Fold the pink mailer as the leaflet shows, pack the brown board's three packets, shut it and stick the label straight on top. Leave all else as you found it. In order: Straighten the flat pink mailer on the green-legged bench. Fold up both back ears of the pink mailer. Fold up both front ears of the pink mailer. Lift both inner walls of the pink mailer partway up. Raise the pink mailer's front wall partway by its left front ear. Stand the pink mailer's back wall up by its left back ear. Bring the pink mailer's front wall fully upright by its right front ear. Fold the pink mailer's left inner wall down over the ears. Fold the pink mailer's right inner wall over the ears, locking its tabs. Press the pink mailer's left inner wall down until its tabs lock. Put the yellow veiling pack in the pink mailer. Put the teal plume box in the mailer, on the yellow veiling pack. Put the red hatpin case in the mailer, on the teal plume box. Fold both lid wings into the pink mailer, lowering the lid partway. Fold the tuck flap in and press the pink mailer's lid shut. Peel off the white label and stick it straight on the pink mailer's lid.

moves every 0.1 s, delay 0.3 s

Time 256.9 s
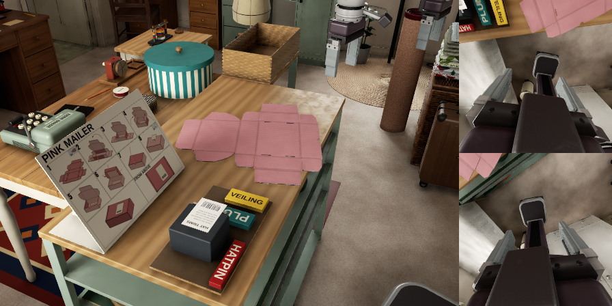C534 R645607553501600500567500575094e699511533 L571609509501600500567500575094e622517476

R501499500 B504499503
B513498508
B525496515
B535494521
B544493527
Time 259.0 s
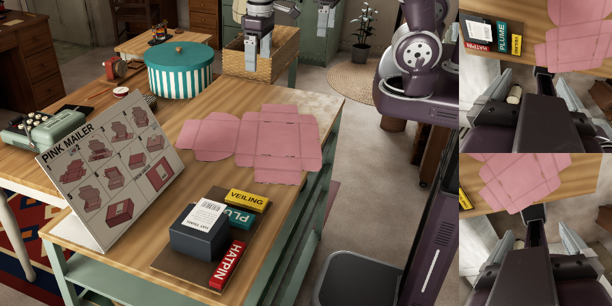C534 R576607584501600500542500591094e634510580 L518609519501600500542500591094e577516503

R498510513500498500460 L496512505500497500460
R500520526500495500460 L496524508500494500460
R500529538500493500460 L496536511500492500460
R500534545500492501460 L494542512500490501464
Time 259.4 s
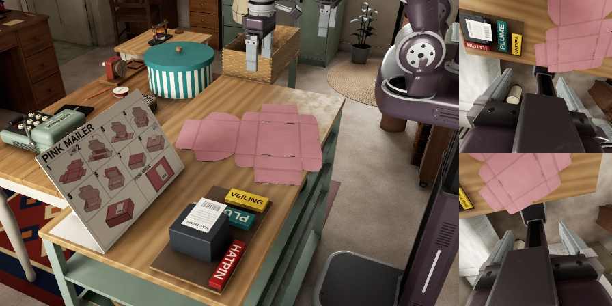C534 R576608585501600500541500591094e632511580 L518611520501600500541500591077e575517503

R500537549501492501464 L493547513500490501500
R499538549501491501500 L494547512500491501500
R499540547501491500500 L495548510500492501500
R500542544502492500500 L496548509501493501500
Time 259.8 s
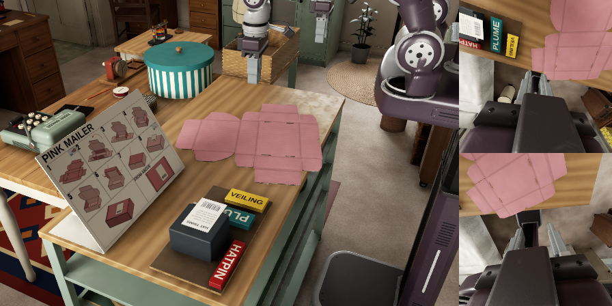C534 R575621601501600499532501595033e625514586 L515626524501600500529500596018e568523507

R500546538502493501500 L497548507501494501500
R500551533502494501500 L498549505501495501500
R501556525501496501500 L499549503500497501500
R500559518501497501500 L499550502500498501500
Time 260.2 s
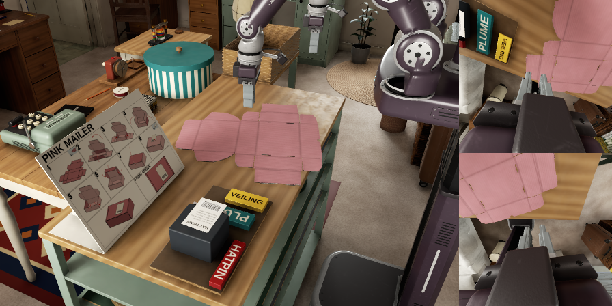C534 R574641622501600499519501598018e609527602 L512650529501600500517500598018e555538514

R500560513501497501500 L499550501
R500559510 L499549501501499501500
R501560509501498501500 L500549501
R501558508 L500547501500499501500
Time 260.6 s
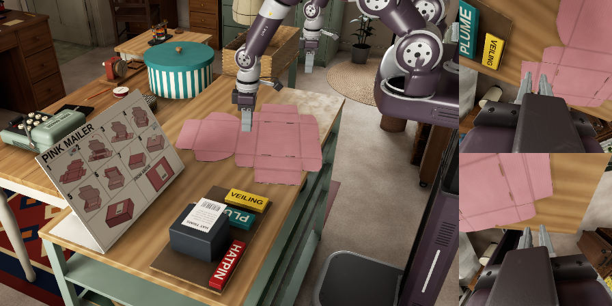C534 R574663630501600499515501599018e601540612 L512669530500600499514501599018e548550517

R501543506501499501500 L500535501500499500500
R501526504501499501500 L500521501
R501512501 L501510499
R501504500 L501503499
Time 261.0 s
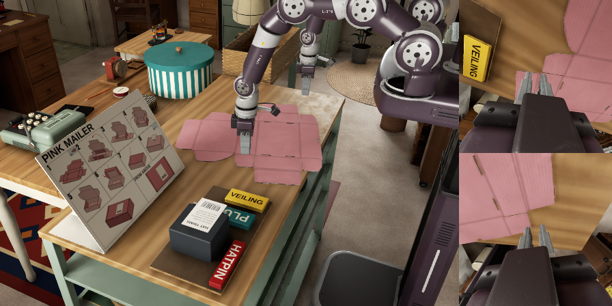C534 R574690634501600499512501599018e593566621 L511691531501600499512500599018e541570520

L501500499
hold
hold
L500499500
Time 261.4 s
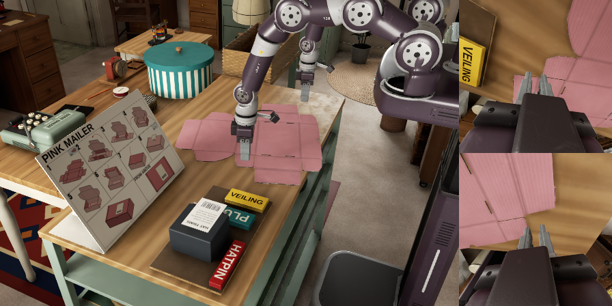C534 R574693634500600500512500599018e592569621 L512693531501600500512500599018e541573520

hold
R501499499
R502498498 L502498499
hold
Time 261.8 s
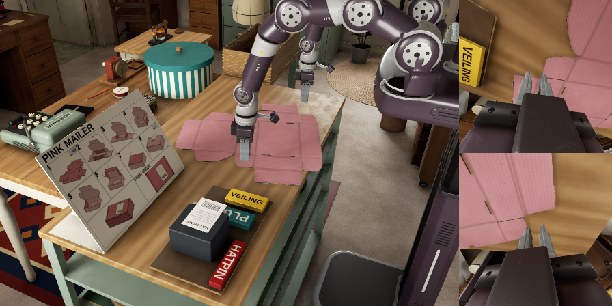C534 R574693635500600500512500599018e592569621 L511694531501600500512500599018e541573520

hold
L501499499
hold
hold
